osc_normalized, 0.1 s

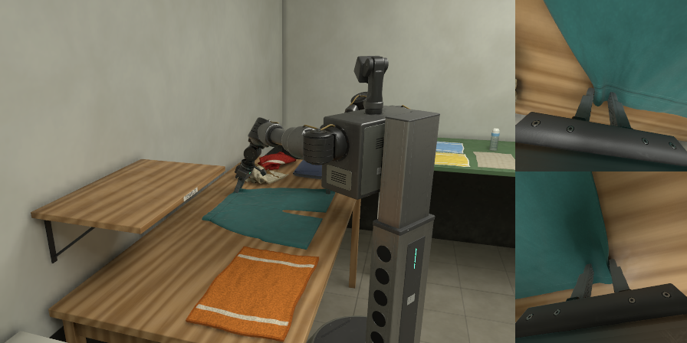R 428 -190 14, 0 1 -100, 54 -84 -1, 29. L 720 142 17, 32 21 -92, -54 84 0, 27. Base. Camera -962 1310 765, 76 -58 -31, -61 -79 -2

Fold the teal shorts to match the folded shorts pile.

[-0.004, 0.002, 0.000, 0.000, 0.000, 0.000, 0.56, -0.002, 0.003, 0.000, -0.004, -0.003, -0.001, 0.58, 0.000, 0.000, 0.000]
